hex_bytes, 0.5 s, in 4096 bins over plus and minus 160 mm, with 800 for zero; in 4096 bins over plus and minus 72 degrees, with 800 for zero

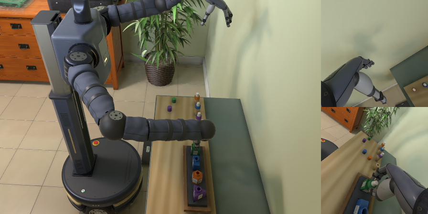R 166 877 758, 0 100 0, 16 0 99, 19, tips 14 29 124, 24 64 125, 6 63 125, -10 40 61, -21 40 55. L 258 535 1175, 0 100 0, -100 0 3, 96, tips 15 12 123, 21 -106 124, 4 -106 125, -13 -107 122, -28 -104 102. Base. Camera 985, 1 66 75, 100 -2 0

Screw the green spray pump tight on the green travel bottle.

80F7EC80A80C805CBEF2D7FD77982F80983B80C8038408188018067DD7F68107DF800800800800800800000800800800800800800800800800800800800800800800800800800
